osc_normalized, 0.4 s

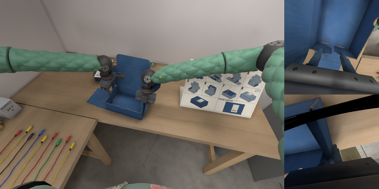R 555 11 43, -43 13 -90, -27 -96 -1, 12. L 665 219 86, 0 0 -100, -96 27 0, 57. Base. Head 2 48. Camera 137 6 661, 67 2 -75, 3 -100 0

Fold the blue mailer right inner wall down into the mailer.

[-0.048, 0.065, -0.134, 0.009, 0.004, -0.069, 0.85, -0.002, -0.009, 0.004, 0.000, 0.000, 0.000, -0.10, 0.000, -0.002, -0.002, 0.000, 0.000]
